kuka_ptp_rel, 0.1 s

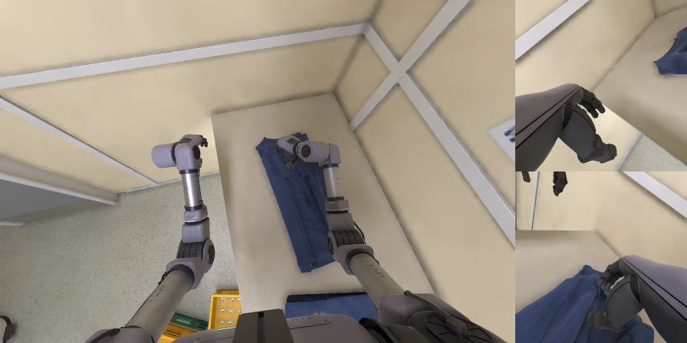R joints 17 9 86 -150 67 150, 564 -154 92, 4 6 -100, 88 46 6, 47, tips 15 17 124, 23 78 125, 5 79 125, -14 79 122, -35 80 109. L joints 21 -7 95 4 -77 -15, 591 198 133, 5 -2 -100, -96 27 -5, 58, tips 15 -10 124, 24 -83 125, 5 -83 125, -14 -83 122, -36 -84 110. Torso joints 595. Base. Camera 216 -6 802, 36 -4 -93, -11 -99 0

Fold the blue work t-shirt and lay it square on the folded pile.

R: PTP_REL {A1 -1.25, A2 1.01, A3 0.89, A4 0.04, A5 -0.61, A6 0.90}
R: GRIP(45.8)
R: SET_middle({middle_x 0.0, middle_y -0.9, middle_z 0.0})
L: GRIP(57.9)
